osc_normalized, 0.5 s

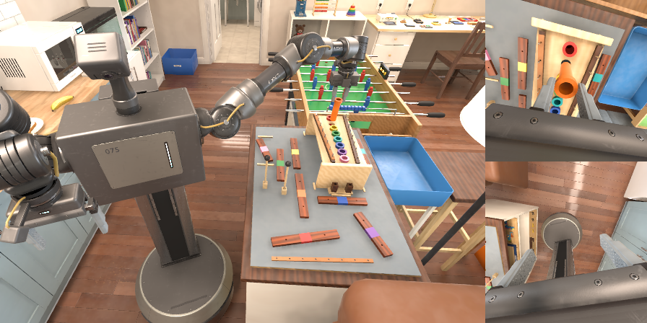R 358 -145 382, 0 0 -100, 0 -100 0, 110. L -115 855 273, 1 0 -100, 38 92 0, 37. Base. Camera 764 92 866, -70 24 -67, 33 95 0

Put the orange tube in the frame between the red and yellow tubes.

[0.000, 0.000, 0.000, 0.000, 0.000, 0.000, -1.00, -0.001, 0.001, -0.083, 0.000, 0.000, 0.000, 0.44, 0.000, 0.000, 0.000]
